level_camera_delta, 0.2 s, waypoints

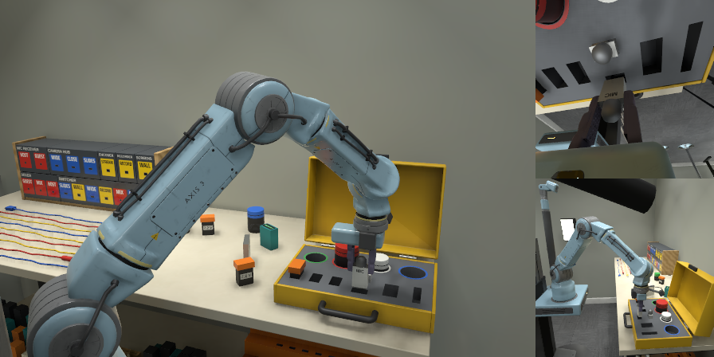R 205 438 839, 0 100 0, 93 0 -36, 31. Base. Camera 544, -1 27 96, 100 2 0

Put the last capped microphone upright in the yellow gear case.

R500505500500500500469 B500500500
